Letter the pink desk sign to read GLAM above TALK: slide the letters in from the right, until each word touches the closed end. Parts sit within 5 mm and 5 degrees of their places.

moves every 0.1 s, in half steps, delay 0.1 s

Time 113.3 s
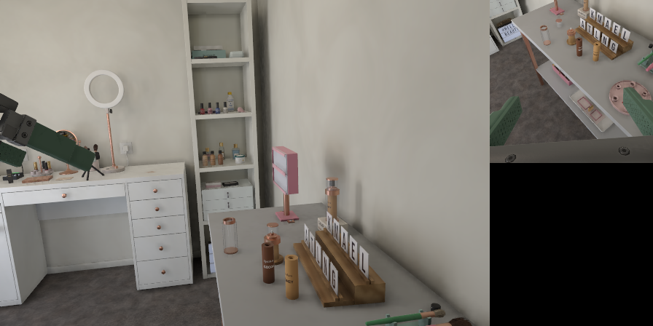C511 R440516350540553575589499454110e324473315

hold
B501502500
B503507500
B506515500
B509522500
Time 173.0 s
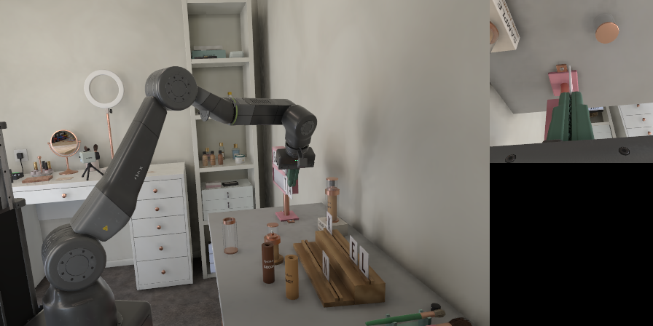C511 R531573528494589545401500486001e452494467

R497496506
R495496515
R494498522
R495498526
R494498529
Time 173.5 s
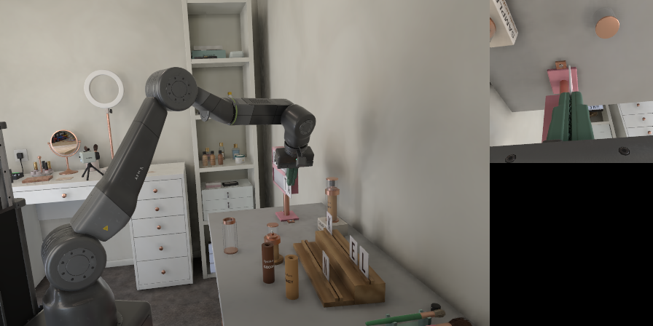C511 R530572532494589545401500486001e452495469

R493498532
R494498529
R495498526
R494498522
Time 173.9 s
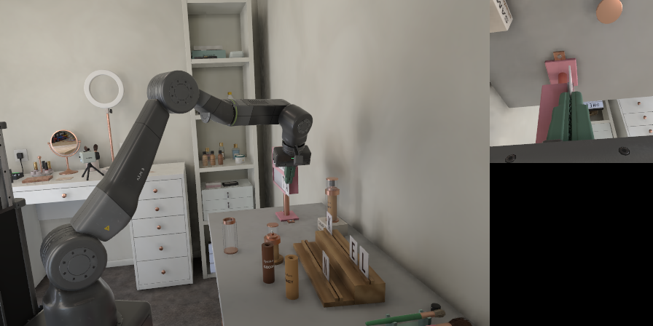C511 R530572539493589545401500486001e452497472

R496498516
R497498506
hold
hold
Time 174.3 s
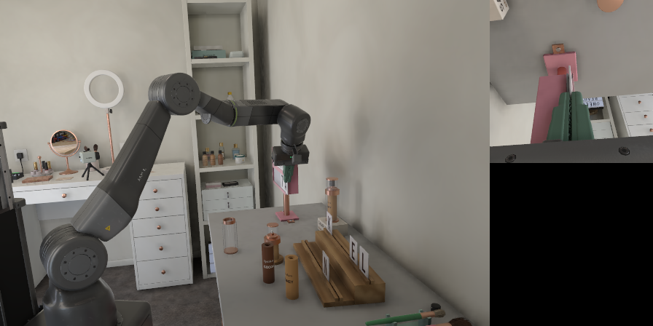C511 R529573542494589545401500486001e452497473

R499498498499500498521
hold
hold
hold
hold
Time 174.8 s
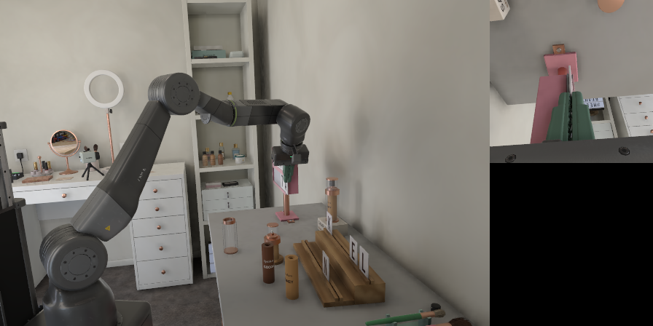C511 R529573542494589545401500486021e452497473

hold
R498494489
R501490474
R506488448
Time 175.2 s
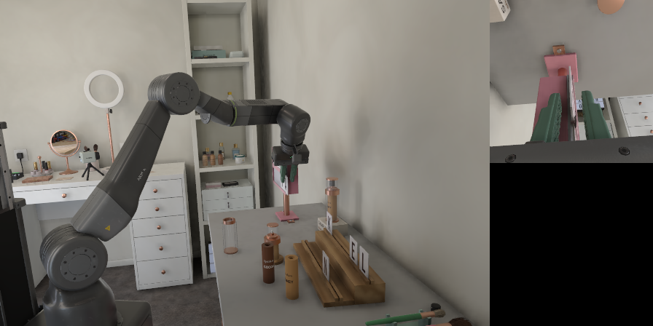C511 R529572540494589545401500486022e452496472

R510488422
R516490405
R519498398
R522504395
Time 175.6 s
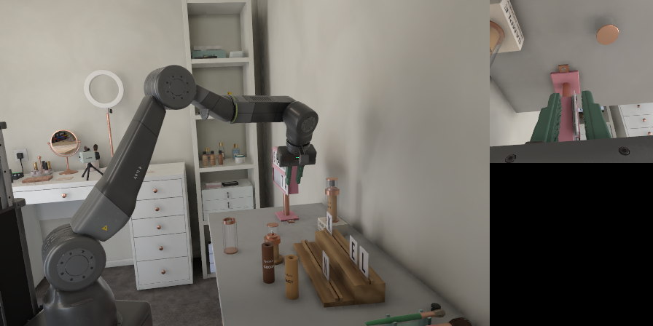C511 R533571521494589545401500487022e452493463

R523508394
R523508394500502500500
R523508394
R522508395500504500500
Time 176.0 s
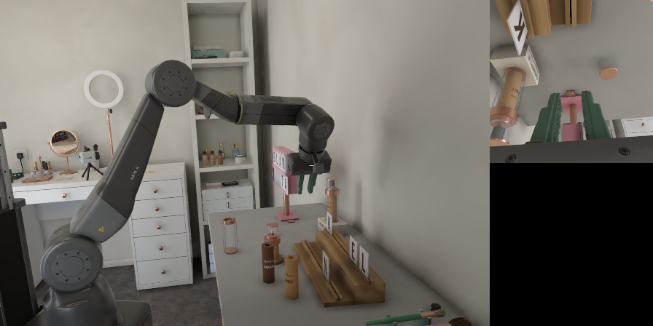C511 R539573498495589545401500487022e454492454

R522508395
R523508394500504500500
R523510394
R523508394500504500500
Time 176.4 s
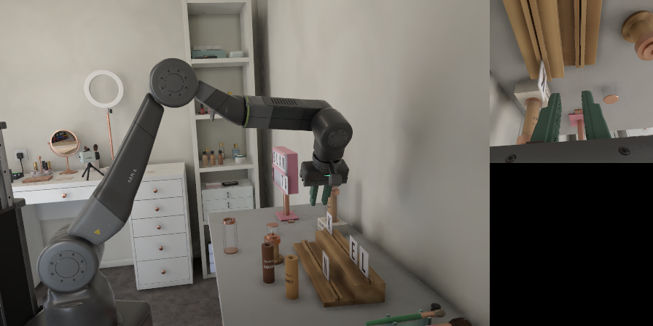C511 R544575476495589546400500490022e458492445

R524508395
R524508395497502499500
R522510395497502499500
R522508395500504500500
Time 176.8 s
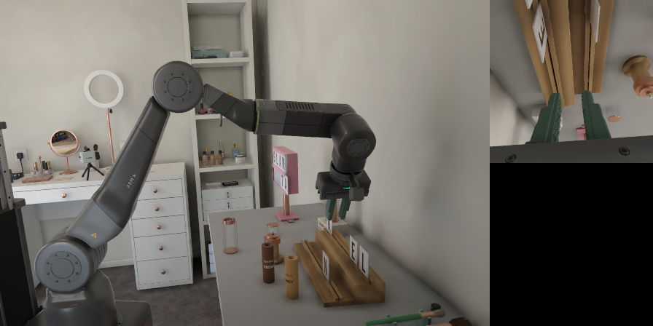C511 R550577453497589545400500492022e463495436

R523508394
R525512400
R525516409
R524516426
